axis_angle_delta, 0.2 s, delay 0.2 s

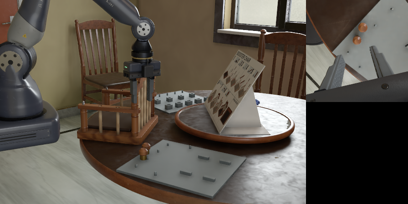R 423 -124 208, 0 1 -100, 100 6 0, 45. Base. Camera -83 -1221 535, 43 86 -27, 90 -44 1

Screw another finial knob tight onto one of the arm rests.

position: -0.6 -2.7 -8.7; rotation: -0.77 0.02 0.64 0.7
